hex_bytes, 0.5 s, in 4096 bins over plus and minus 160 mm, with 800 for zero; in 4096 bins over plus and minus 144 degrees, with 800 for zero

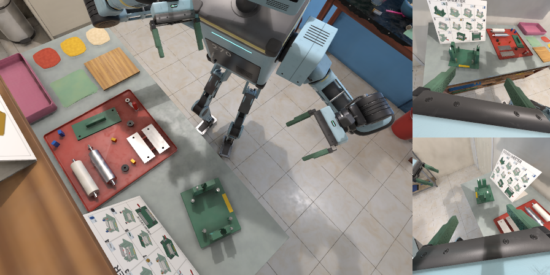R -31 475 489, 26 63 -73, -92 -6 -39, 110. L 344 595 265, -75 62 -21, -28 -1 96, 110. Base. Camera 947, 8 91 40, 100 -9 0

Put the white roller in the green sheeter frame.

800800800800800800000800800800800800800000B7B9F78EB
